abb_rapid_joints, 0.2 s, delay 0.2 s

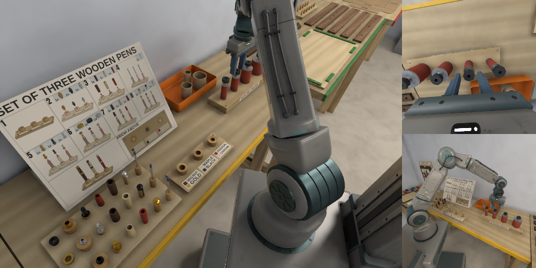R joints 46 36 -34 92 23 59 122, 250 -513 987, 0 0 -100, 48 88 0, 40. Torso joints 524. Base. Camera 217 312 1495, 12 -67 -73, -97 -23 5
MoveAbsJ [46.2,36.5,-34.0,91.7,22.9,58.7,121.9], vmax, fine, tool0;
g_MoveTo 39.8;
Set_torso [524.0];
Set_base [0.0,0.0,0.0];

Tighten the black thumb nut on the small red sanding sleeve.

MoveAbsJ [50.2,34.8,-35.7,86.1,21.4,65.8,119.1], vmax, fine, tool0;
Set_base [0.1,0.0,0.0];
